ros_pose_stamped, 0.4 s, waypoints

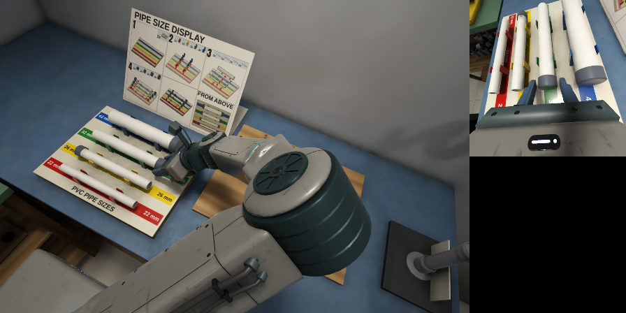R 481 136 860, -11 70 -70, 99 0 -15, 47. Base. Camera 209 -159 1493, 53 17 -83, 43 -90 9
pose: {position: {x: 0.4814, y: 0.1356, z: 0.8598}, orientation: {x: -0.671, y: -0.635, z: -0.219, w: 0.315}}
gripper: {position: 0.0472}
base: {forward: 0.0000, left: 0.0000, turn_left: 0.000}

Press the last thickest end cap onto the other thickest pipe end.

pose: {position: {x: 0.4816, y: 0.1332, z: 0.8619}, orientation: {x: -0.669, y: -0.637, z: -0.217, w: 0.316}}
gripper: {position: 0.0522}
